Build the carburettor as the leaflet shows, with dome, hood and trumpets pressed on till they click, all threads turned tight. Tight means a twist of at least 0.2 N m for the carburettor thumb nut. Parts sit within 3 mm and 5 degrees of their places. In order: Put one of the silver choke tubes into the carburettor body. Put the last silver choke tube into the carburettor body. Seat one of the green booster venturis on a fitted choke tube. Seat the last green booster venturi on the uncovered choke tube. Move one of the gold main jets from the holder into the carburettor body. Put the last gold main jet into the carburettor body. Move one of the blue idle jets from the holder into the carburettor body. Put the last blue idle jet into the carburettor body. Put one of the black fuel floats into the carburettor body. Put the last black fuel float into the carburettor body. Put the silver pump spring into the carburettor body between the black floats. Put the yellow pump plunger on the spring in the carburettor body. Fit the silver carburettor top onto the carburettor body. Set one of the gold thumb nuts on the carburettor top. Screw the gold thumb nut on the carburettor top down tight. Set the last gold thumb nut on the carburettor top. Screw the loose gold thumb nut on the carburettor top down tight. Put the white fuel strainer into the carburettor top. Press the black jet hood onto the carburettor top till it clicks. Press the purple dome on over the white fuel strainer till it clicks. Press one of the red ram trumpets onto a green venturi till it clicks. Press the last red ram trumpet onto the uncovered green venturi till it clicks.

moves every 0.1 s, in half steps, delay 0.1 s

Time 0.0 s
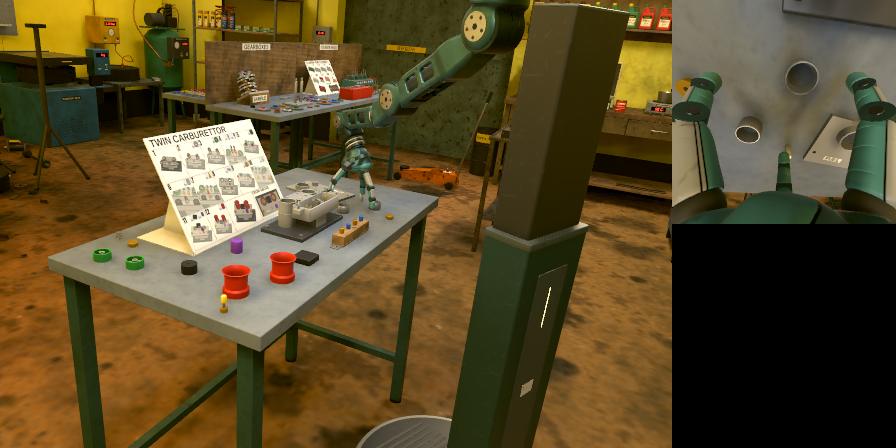C521 R523629652500600500437500578148t500416653i573542653m427542653e545546615

hold
R497500503502494501500t500506500i495497500m505497500
R493498508503484503500t500512500i490494500m510494500
R491496512502476505500t500511500i490494500m510494500
R491496512502472505500t500509500i491495500m509495500
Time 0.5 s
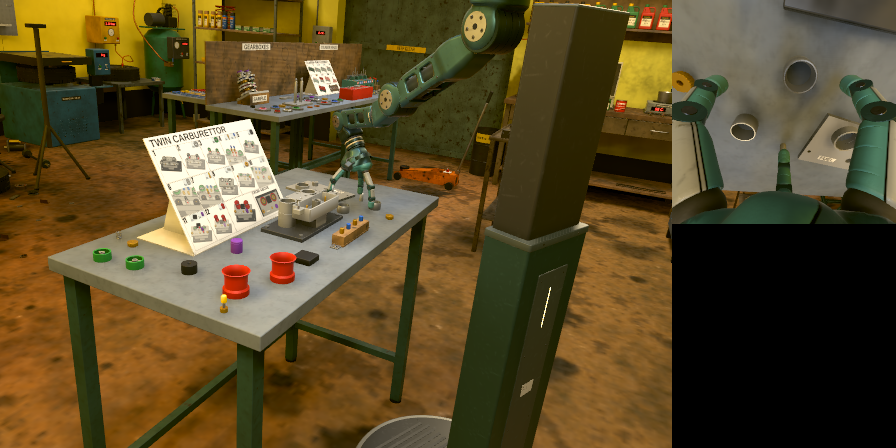C521 R522628653498600501432498573133t500425653i565538653m435538653e544546614

R491494512503470503500t500506500i491495500m509495500
R491494512503466503500t500505500i491495500m509495500
R491492512503464503500t500505500i491495500m509495500
R493492512504462501500t500507500i491495500m509495500
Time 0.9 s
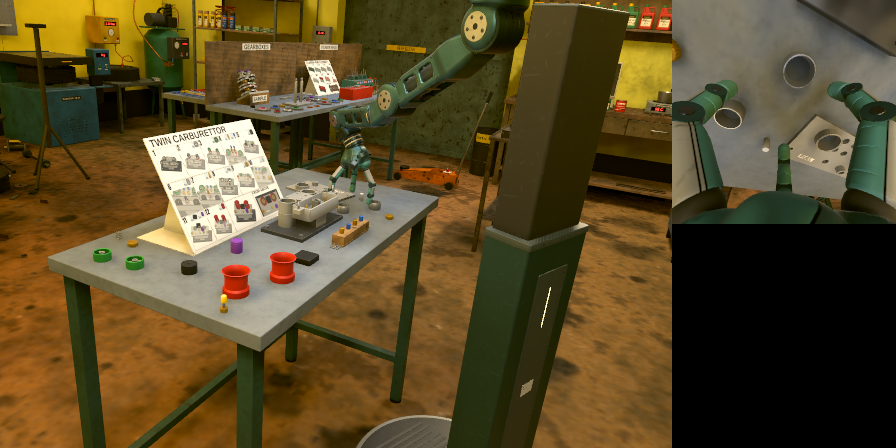C521 R520627656495600502415494552109t500434653i553531653m447531653e543547613

R496492511502460501500t500508500i490494500m510494500
R498492510503460499500t500508500i490494500m510494500
R503492510501460498500t500508500i490494500m510494500
R507490509501462496500t500508500i491495500m509495500
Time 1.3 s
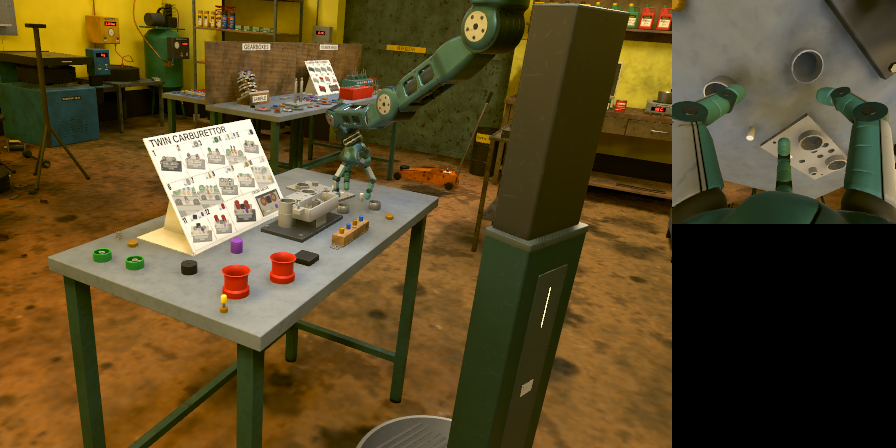C521 R519625658494600502404494526084t500444653i541524653m459524653e543549610

R514490507499464496500t500508500i495497500m505497500
R524494504499464496500t500510500i497498500m504498500
R534496506500466494500t500501499i498499499m502499499
R545500504502468494500t500511498i484491496m516491496
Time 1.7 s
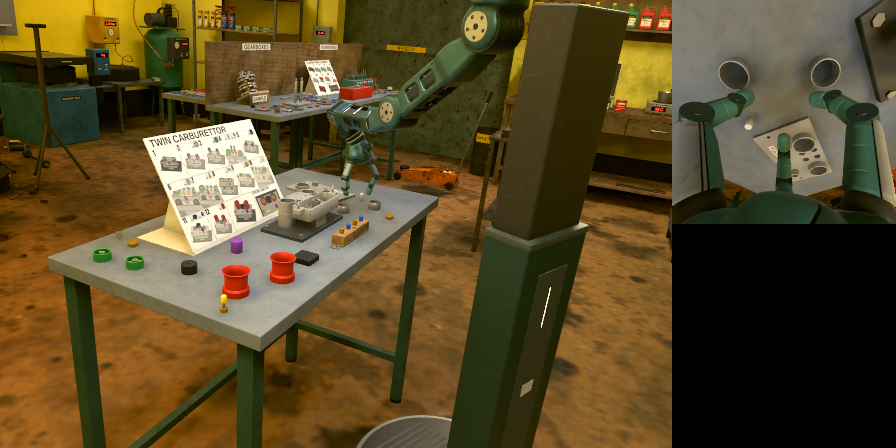C521 R523624660497600500400497503069t500454653i536521653m464521653e545553608

R554504498501476496500t500503500i499500500m501500500
R562510493501486498500t500504501
R558510492499492497500t500501500
R550510493t500501500
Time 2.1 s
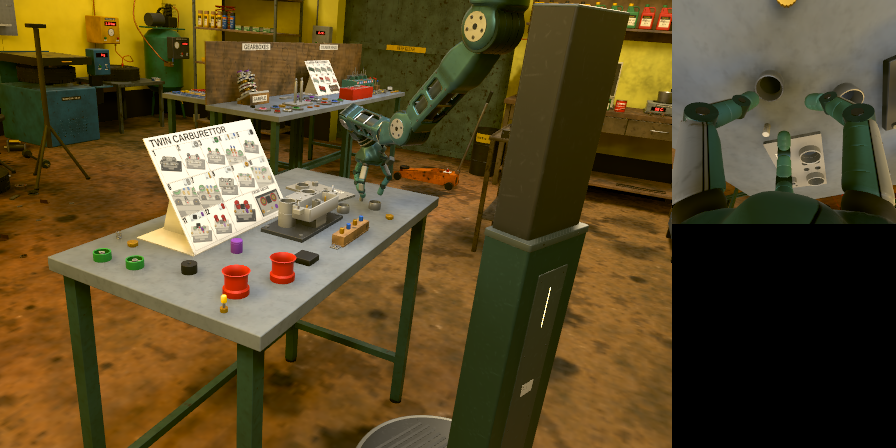C521 R536625659500600500401500487063t500459653i534519653m467519653e554564601

R532506495498498499500t500501500
hold
hold
hold
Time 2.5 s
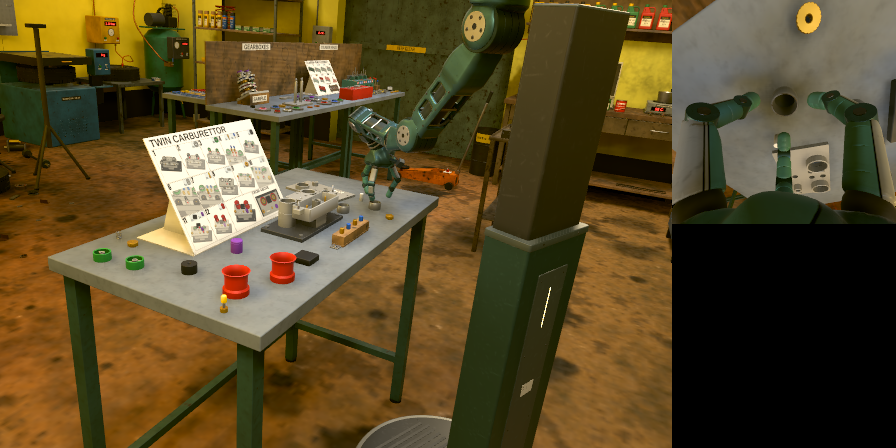C521 R540626658500600500401500486063t500460653i535520653m466520653e557566599

hold
R500516500t500504500i497498500m503498500
R500530500t500505500i495497500m505497500
R500536500501500498500t500505500
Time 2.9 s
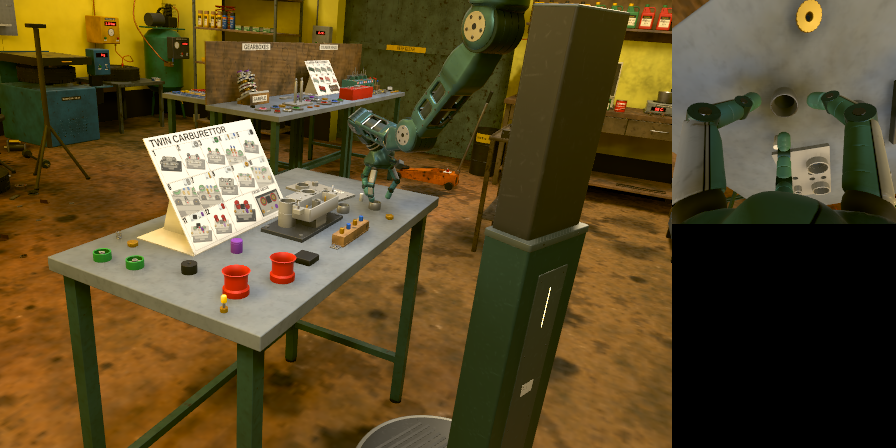C521 R540628658500600500401500486060t500462653i533519653m467519653e557566600

R500532500t500505500i495497500m505497500
R498520499t500505500i495497500m505497500
R498508499t500505500i495497500m505497500
Rt500505500i495497500m505497500
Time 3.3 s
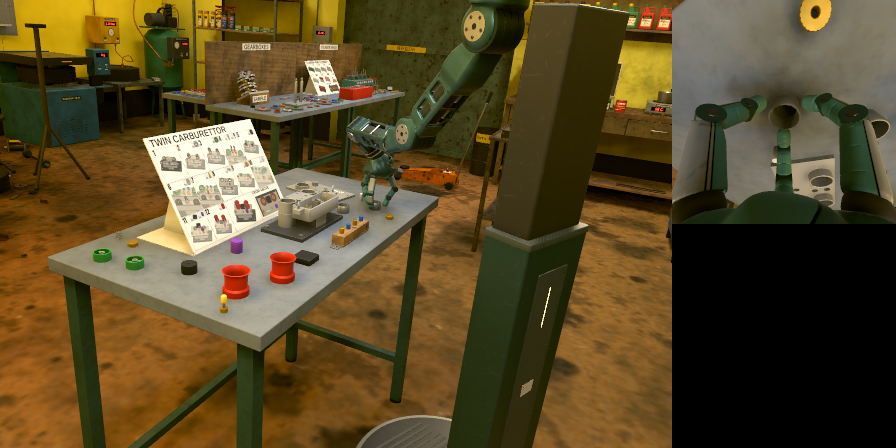C521 R540633658501600500401501486044t500469653i526515653m474515653e556565600

Rt500505500i495497500m505497500
Rt500505500i495497500m505497500
Rt500501500i499500500m502499500
R500498500t500504498i494497497m506497497
R494482500500498500500t500508497i489494495m511494495
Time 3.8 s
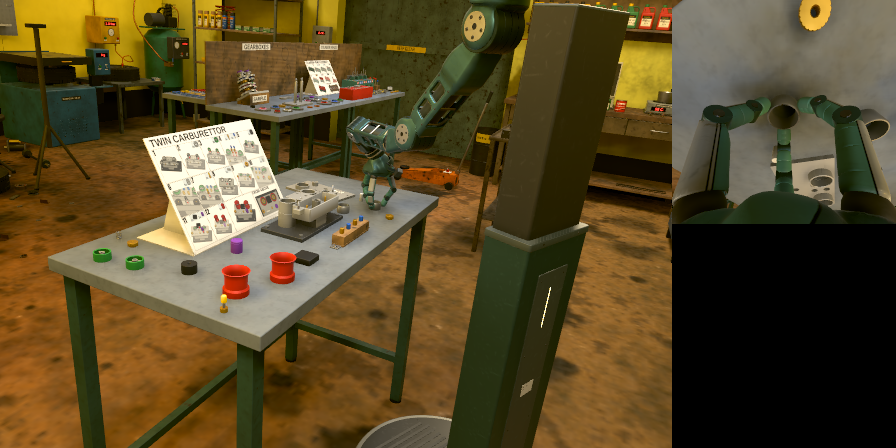C521 R540633658501600500401501486037t500473653i524514653m477513653e556565600

R484464498500494500500t500512495i485491493m514492493
R456456497500484500500t500511496
R428456493500474500500
R409454486500468500500
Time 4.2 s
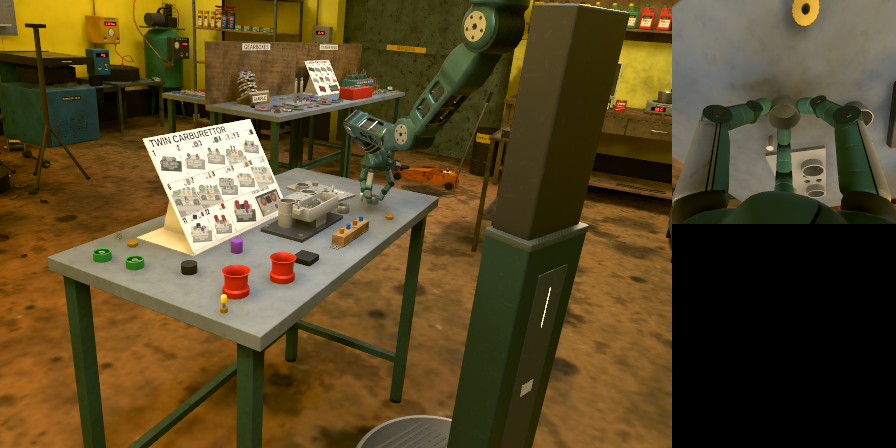C521 R534626658501600500402501478034t500474652i522513652m478512652e552564599

R405454480500466500500
R405456469500464500500
R409460463499464502500
R415466452499464502500
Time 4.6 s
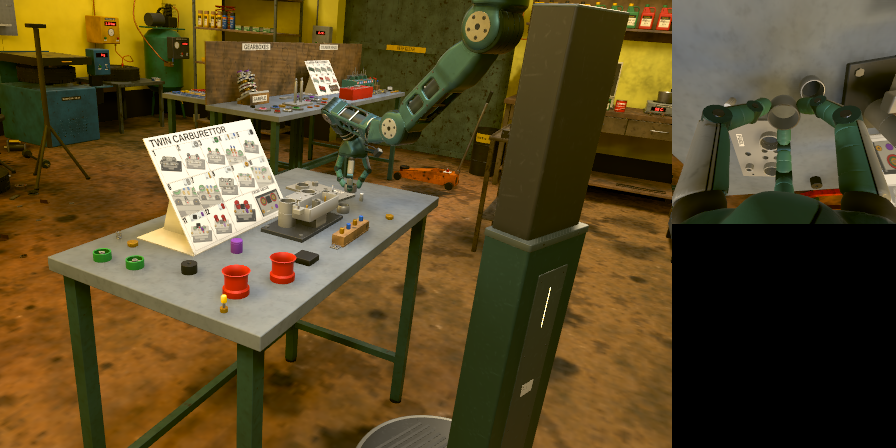C521 R516618654501600500409501458034t500474652i522513652m478512652e545561598

R420468445500462500500
R426470435500462500500
R431470428500462500500
R437478422499464502500
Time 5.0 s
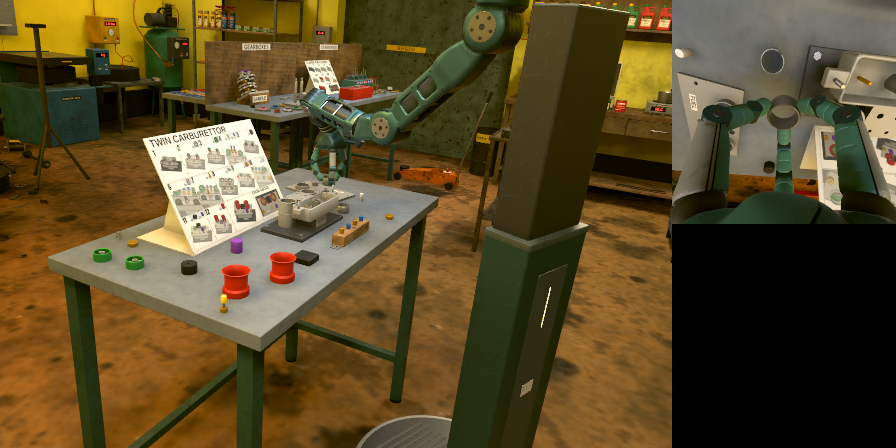C521 R499611643501600500424501435034t500474652i522513652m478512652e537561591

R446488421499468502500
R464500436500474500500
R477508458500484500500
R490510479498492499500
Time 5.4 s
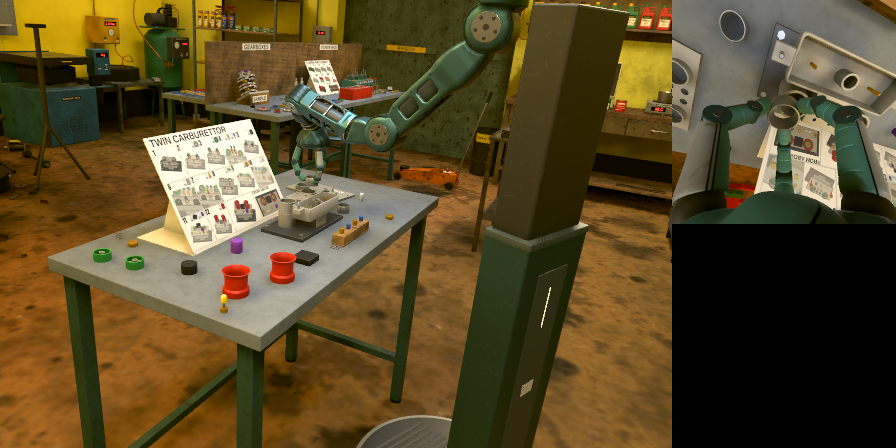C521 R488608626501600501443501418034t500474652i522513652m478512652e534563581

R496506494
hold
R499498502499500502500
hold
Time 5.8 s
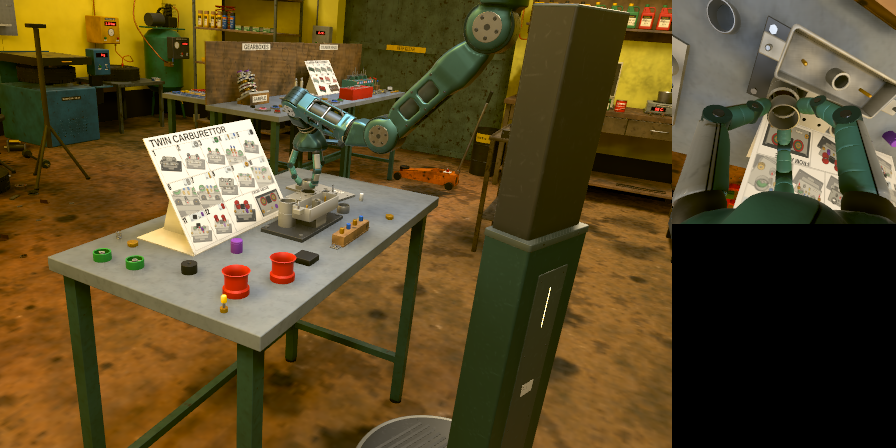C521 R486610625501600500444501417034t500474652i522513652m478512652e534563580

hold
R502506501
R501514503
R501518503
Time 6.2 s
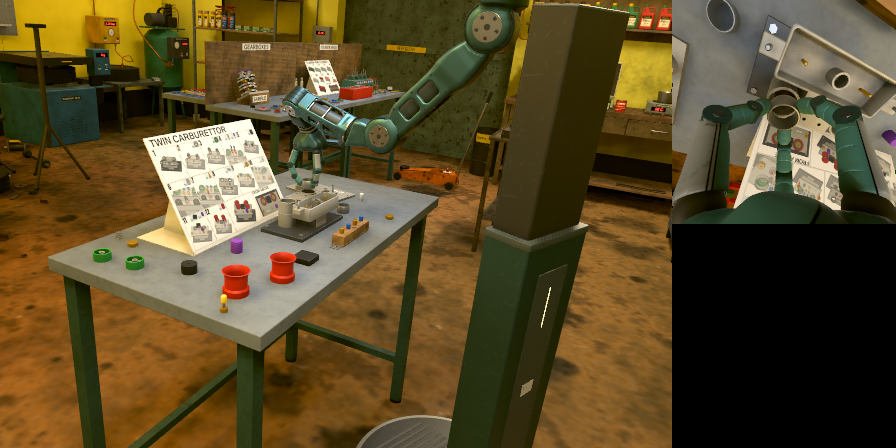C521 R487610624500600500445500417034t500474652i522513652m478512652e535564580

R502516501
R500514500
R500508500
hold
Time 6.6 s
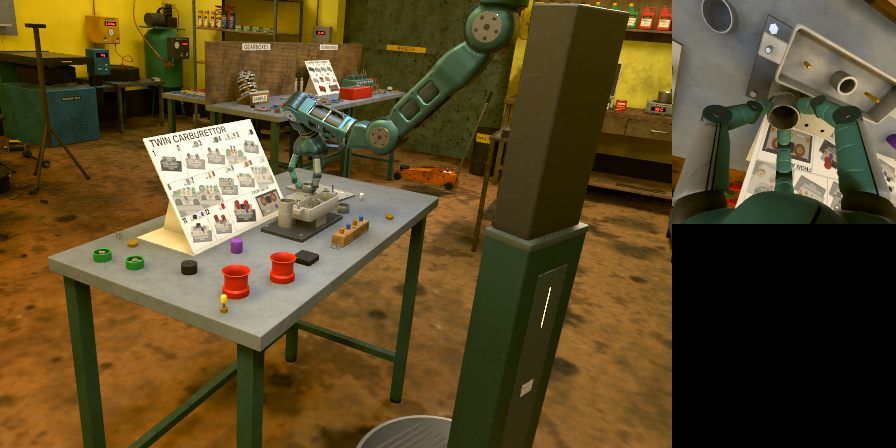C521 R487613625500600500444500417034t500474652i522513652m478513652e535564580

R500502500
hold
hold
Rt500508497i490494496m510494496
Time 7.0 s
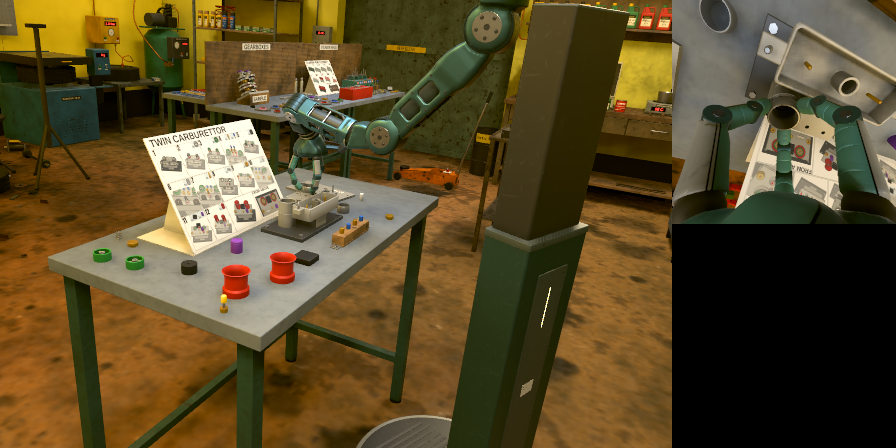C521 R487614625500600500444500417034t500474652i522513652m478513652e535564580

Rt500503499i496498499m504498499
R500498500t500499500i501500500m499500500
Rt500499500
Rt500498500i501501500m499501500
Rt500498500i502501500m498501500
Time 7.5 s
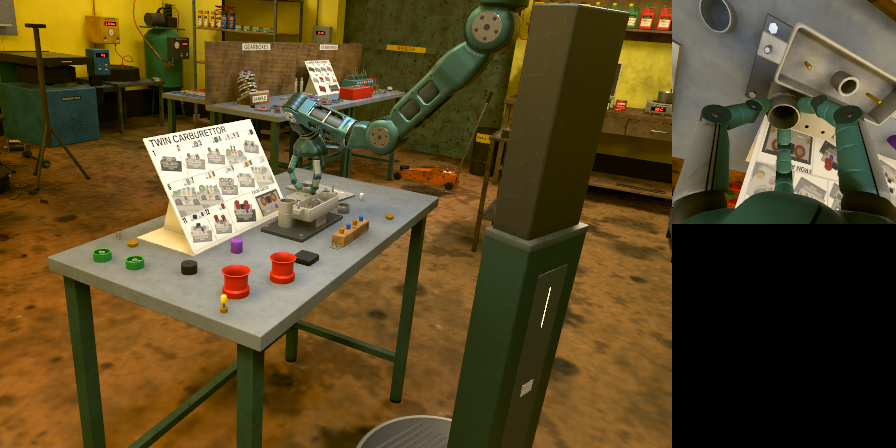C521 R487614625500600500445500417038t500472652i524514653m477513653e535564580

Rt500495500i505503500m494503500
Rt500489500i509505500m490506500
Rt500490500i509505500m491505500
Rm494504500
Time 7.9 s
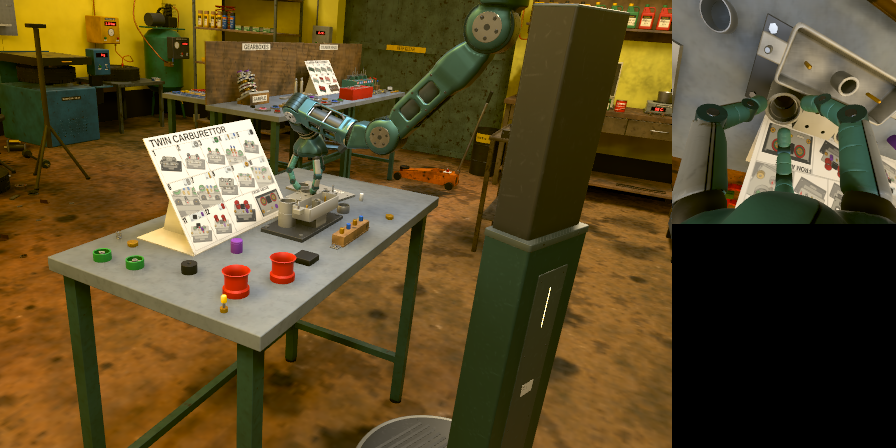C521 R487614625500600500445500417050t500466652i529516653m471516653e535564580

hold
hold
R502498501
R507484505
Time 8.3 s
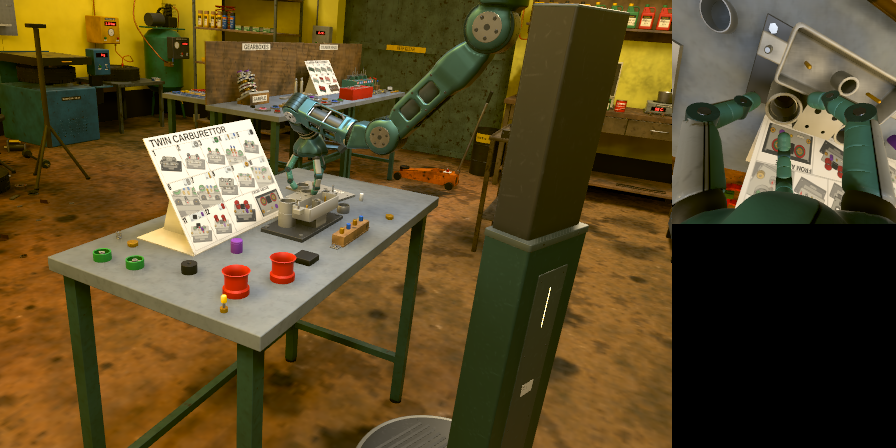C521 R487614625500600500445500417063t500460652i535520653m465520653e535564580

R517470511500498500500
R539464527500496500500
R561470543500494500500
R573482552500494500500
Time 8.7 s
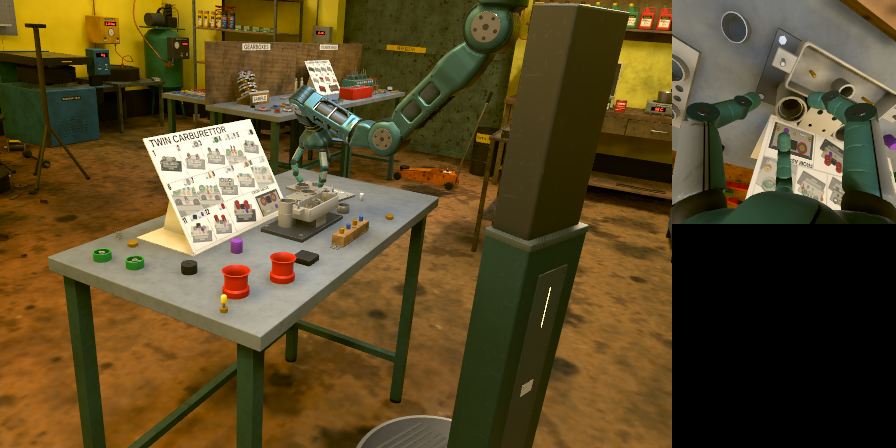C521 R492608629500600500446500416063t500460652i535520653m465520653e537565581

R573498552501492498500
R563532544501492498500
R552564538500494500500
R544578531500496500500
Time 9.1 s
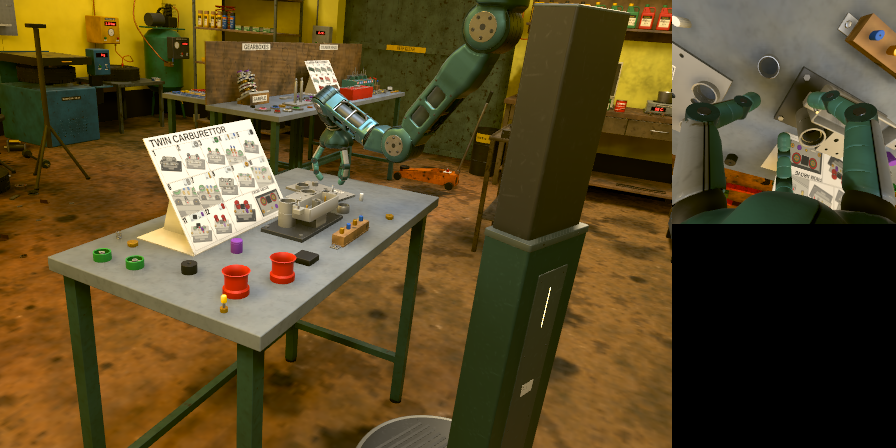C521 R506611639500600500451500413063t500460652i535520653m465520653e546569584

R540574530502496501500
R532558522502496501500
R522540516
R510522508
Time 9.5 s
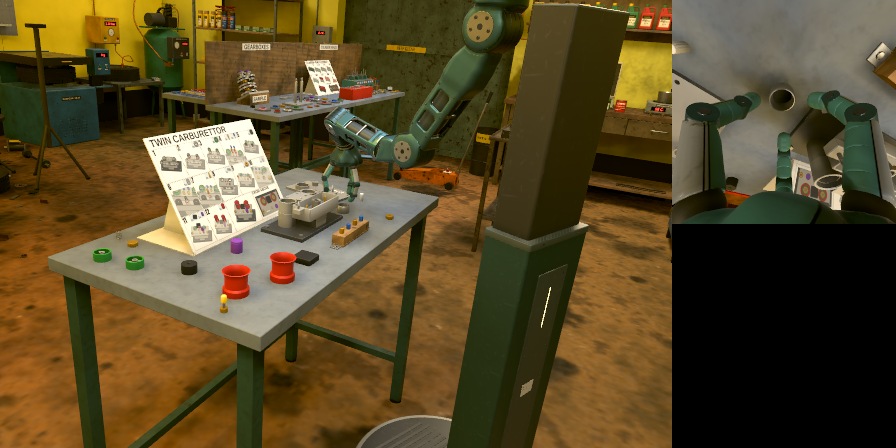C521 R514625645500600500453500412063t500460652i535520653m465520653e554573583

hold
hold
hold
hold
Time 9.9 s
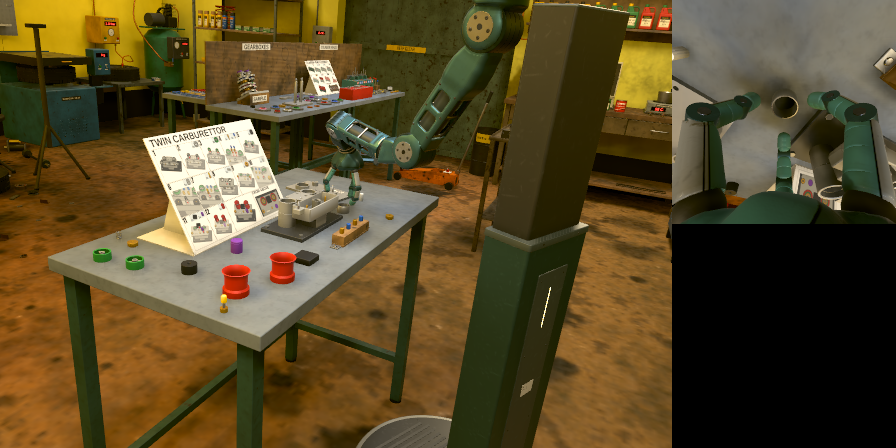C521 R515626645500600500453500412063t500460652i535520653m465520653e554573583

R498512499t500503500i497498500m503498500
R496526499t500505500i495497500m505497500
R498532499t500505500
R498530499t500505500i495497500m505497500
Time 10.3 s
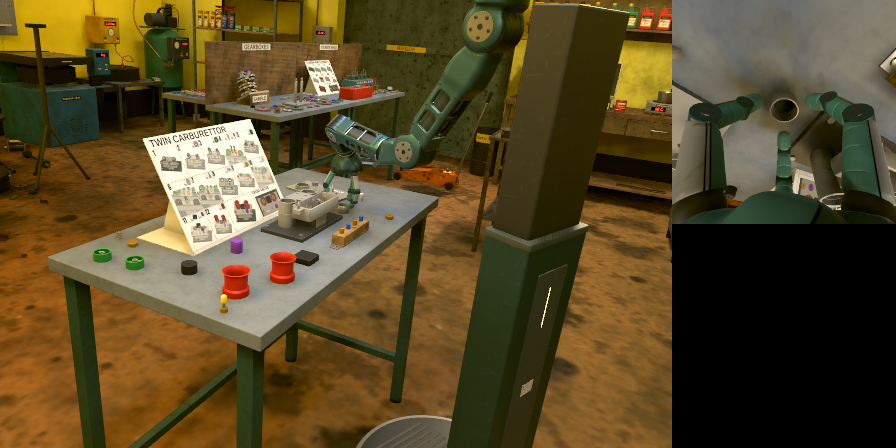C521 R514630645500600500453500412056t500464652i531518653m469518653e554573583

R500520500t500505500i495497500m505497500
Rt500505500i495497500m505497500
Rt500505500i495497500m505497500
Rt500505500i495497500m505497500
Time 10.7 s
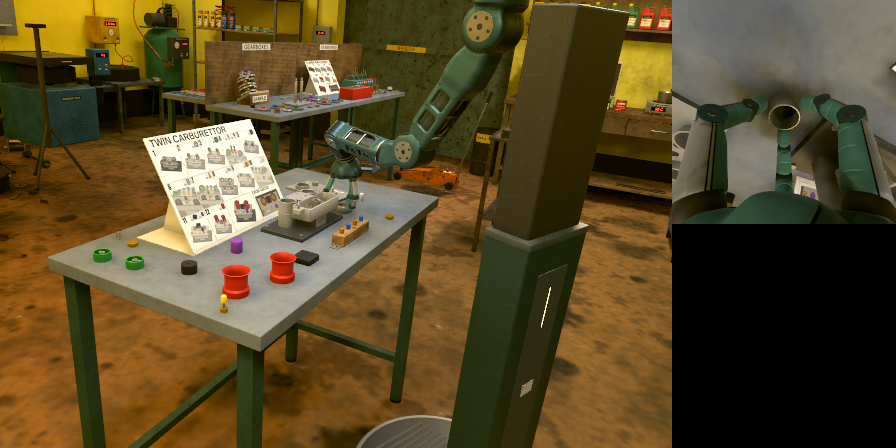C521 R514633645500600500453500412041t500471652i525514653m475514653e554573583

Rt500505500i495497500m505497500
Rt500505500i498499500m501499500
R500496500t500503499i495497498m505497498
R496480499t500506497i490494495m510494495
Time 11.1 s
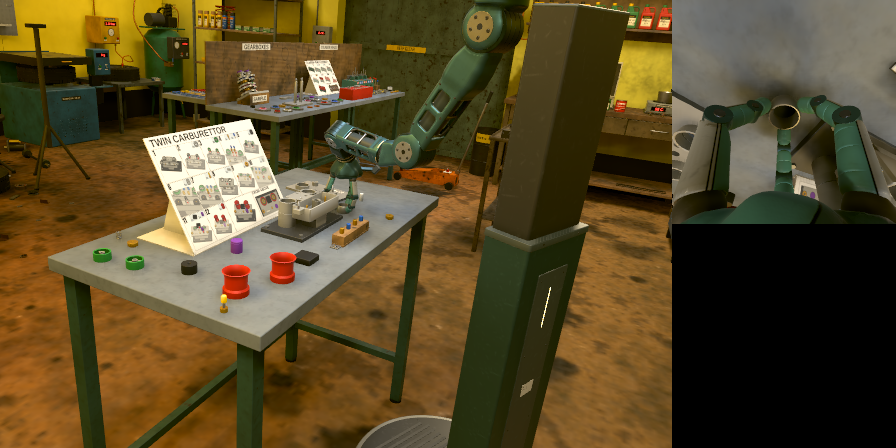C521 R514633645500600500453500412037t500474653i523513653m476514653e554573583

R489460496t500510495i485491492m516491492
R471438492500498500500
R454424485500496500500i486492494m514492494
R442416479
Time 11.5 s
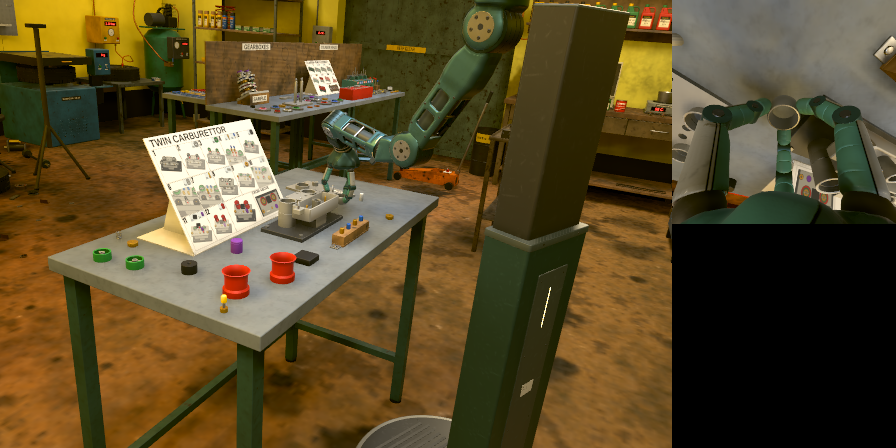C521 R510624643500600500454500411034t500474652i522512652m478513652e552572584

R436418472499496497500
R425438460498494499500
R415464446500492500500
R417484431500492500500
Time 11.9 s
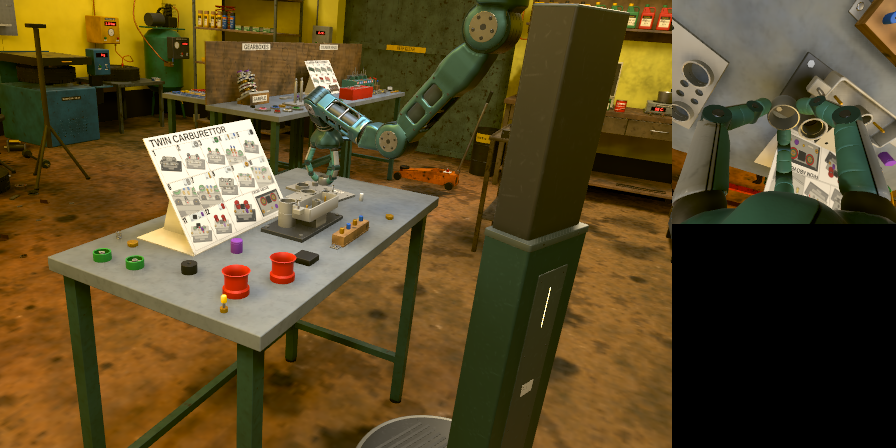C521 R496609637500600500457500410034t500474652i522513652m478513652e542567584

R423494421500494500500
R434500412500494500500
R444502407500492500500
R457502403497492501500
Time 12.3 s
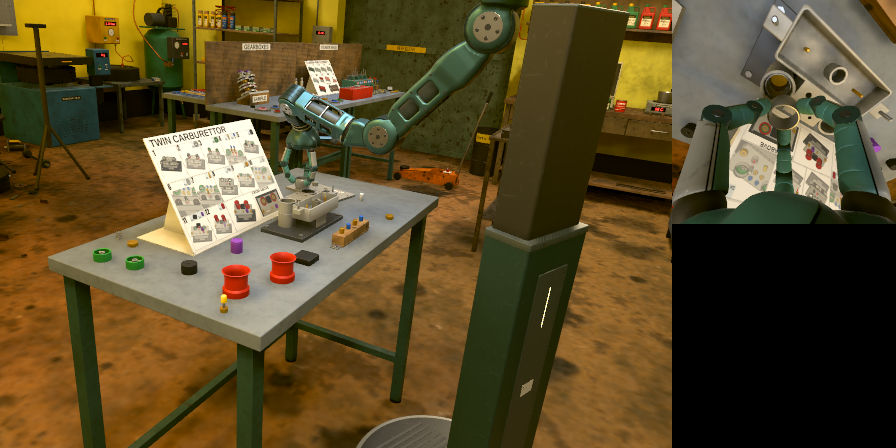C521 R480608620501600501462501408034t500474652i522513652m478513652e533563578

R469502405497494501500
R481506425
R489510449500498500500
R496508475
